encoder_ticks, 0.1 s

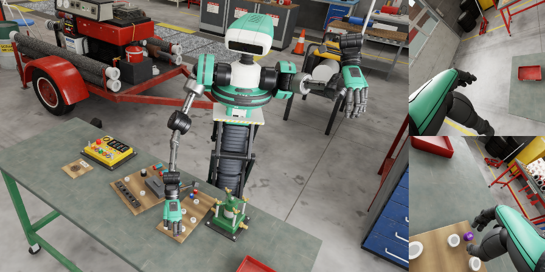R joints 42 20 -28 45 40 -44 -11, 638 -263 49, 0 -1 -100, 98 21 0, 33, tips 15 23 125, 24 71 126, 6 71 125, -10 41 66, -22 39 59. L joints 106 39 -51 71 61 -108 27, 537 288 643, 0 0 -100, -99 -12 0, 96, tips 15 12 123, 21 -106 124, 4 -106 125, -13 -107 122, -28 -104 102. Torso joints 443. Base. Camera 1498 -176 1103, -83 0 -55, -5 100 7
2531,2274,1725,2561,2500,1544,1921,33,15,23,125,24,71,126,6,71,125,-10,41,66,-22,39,59,3249,2492,1464,2854,2746,815,2355,96,15,12,123,21,-106,124,4,-106,125,-13,-107,122,-28,-104,102,443,0,0,2048

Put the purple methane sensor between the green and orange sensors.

2536,2261,1724,2527,2504,1564,1906,33,15,23,125,24,71,126,6,71,125,-10,41,66,-21,39,59,3249,2492,1463,2854,2746,815,2355,96,15,12,123,21,-106,124,4,-106,125,-13,-107,122,-28,-104,102,443,0,0,2048
